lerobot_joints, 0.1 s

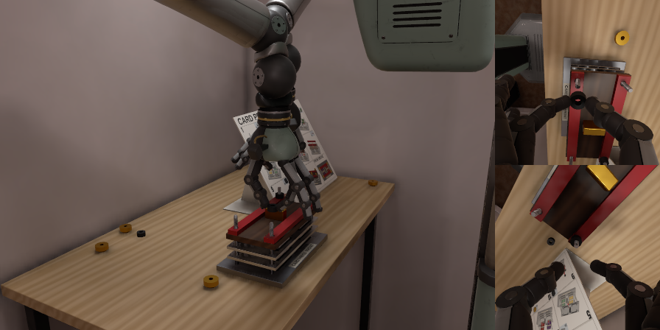R joints 95 28 -119 129 -72 -17 144, 371 -150 981, 8 -8 -99, 72 70 0, 31, tips 0 -25 145, 23 102 129, 0 23 146, -23 100 131. L joints 89 10 -117 128 -70 -17 24, 293 44 961, 1 1 -100, 100 -2 1, 15, tips 0 18 145, 23 -80 144, 0 -15 146, -23 -80 144. Torso joints 880. Base. Camera -42 741 1250, 47 -84 -27, -88 -48 -2
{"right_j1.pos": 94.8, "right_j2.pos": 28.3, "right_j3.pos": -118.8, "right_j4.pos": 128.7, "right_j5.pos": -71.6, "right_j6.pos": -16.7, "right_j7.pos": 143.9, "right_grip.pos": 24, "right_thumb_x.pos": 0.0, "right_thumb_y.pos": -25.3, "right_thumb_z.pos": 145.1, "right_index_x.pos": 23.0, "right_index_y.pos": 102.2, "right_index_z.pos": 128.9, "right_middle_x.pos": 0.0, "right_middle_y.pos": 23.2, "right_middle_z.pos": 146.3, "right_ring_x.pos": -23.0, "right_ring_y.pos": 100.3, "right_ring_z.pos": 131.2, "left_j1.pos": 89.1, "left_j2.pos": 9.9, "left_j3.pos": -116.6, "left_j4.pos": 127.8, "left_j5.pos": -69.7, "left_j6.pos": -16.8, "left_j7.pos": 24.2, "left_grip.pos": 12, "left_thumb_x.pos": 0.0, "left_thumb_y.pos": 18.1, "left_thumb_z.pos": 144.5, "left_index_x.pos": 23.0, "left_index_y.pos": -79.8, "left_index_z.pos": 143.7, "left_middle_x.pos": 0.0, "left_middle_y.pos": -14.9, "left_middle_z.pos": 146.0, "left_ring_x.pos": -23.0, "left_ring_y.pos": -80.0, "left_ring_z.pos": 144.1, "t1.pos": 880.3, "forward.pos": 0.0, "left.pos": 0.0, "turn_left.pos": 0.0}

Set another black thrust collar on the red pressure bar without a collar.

{"right_j1.pos": 94.8, "right_j2.pos": 28.3, "right_j3.pos": -118.8, "right_j4.pos": 128.7, "right_j5.pos": -71.6, "right_j6.pos": -16.7, "right_j7.pos": 143.8, "right_grip.pos": 25, "right_thumb_x.pos": 0.0, "right_thumb_y.pos": -25.7, "right_thumb_z.pos": 145.0, "right_index_x.pos": 23.0, "right_index_y.pos": 101.8, "right_index_z.pos": 129.2, "right_middle_x.pos": 0.0, "right_middle_y.pos": 23.6, "right_middle_z.pos": 146.4, "right_ring_x.pos": -23.0, "right_ring_y.pos": 102.9, "right_ring_z.pos": 128.8, "left_j1.pos": 87.3, "left_j2.pos": 10.5, "left_j3.pos": -118.2, "left_j4.pos": 126.3, "left_j5.pos": -68.7, "left_j6.pos": -18.4, "left_j7.pos": 22.1, "left_grip.pos": 0, "left_thumb_x.pos": 0.0, "left_thumb_y.pos": 13.7, "left_thumb_z.pos": 143.1, "left_index_x.pos": 23.0, "left_index_y.pos": -79.9, "left_index_z.pos": 143.6, "left_middle_x.pos": 0.0, "left_middle_y.pos": -6.6, "left_middle_z.pos": 143.1, "left_ring_x.pos": -23.0, "left_ring_y.pos": -79.8, "left_ring_z.pos": 144.3, "t1.pos": 880.3, "forward.pos": 0.0, "left.pos": 0.1, "turn_left.pos": 0.0}
